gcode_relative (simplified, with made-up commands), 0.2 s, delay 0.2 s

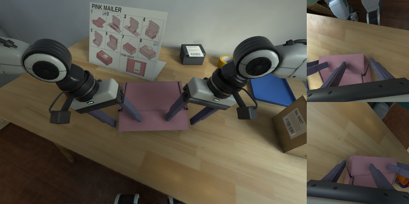R 379 -95 57, 6 36 -93, -6 93 36, 88. L 373 96 57, 8 -36 -93, 0 93 -36, 88. Base. Head 0 50. Camera 146 0 424, 64 0 -76, 0 -100 0

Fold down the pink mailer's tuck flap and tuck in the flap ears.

T1 G91 G1 X0.3 Y0.0 Z0.3 A-2.7 B-1.2 C-0.3 S87.7
T2 G91 G1 X13.9 Y-8.0 Z23.2 A7.2 B1.5 C0.2 S88.1
